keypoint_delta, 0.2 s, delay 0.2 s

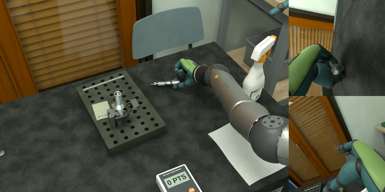R 308 409 776, -93 36 10, 2 -21 98, 96, tips 15 -12 123, 21 106 124, 4 106 125, -13 107 122, -28 104 102. L 88 768 853, -63 76 17, -8 15 -99, 8, tips 13 -30 124, 15 -62 125, 6 -44 70, -10 -40 62, -21 -39 56. Camera 1643, -2 70 72, 100 3 0

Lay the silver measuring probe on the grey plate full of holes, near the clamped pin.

R500500500 L504480493497497500494499484t504481494i503520493m500500496r500500496l500500498
